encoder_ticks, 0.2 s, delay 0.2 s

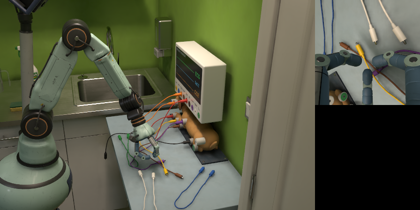R joints 1 16 130 -72 26 -47, 417 -113 67, 27 -43 -86, -30 81 -50, 20, tips 0 -19 132, 15 9 131, -15 9 131. Torso joints 282. Camera 130 -1302 887, 23 88 -43, 97 -25 -1
2059,2229,3527,1227,2346,1517,20,0,-19,132,15,9,131,-15,9,131,282

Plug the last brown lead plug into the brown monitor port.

2116,2280,3516,843,2302,1615,25,0,-21,133,18,11,133,-18,10,133,282
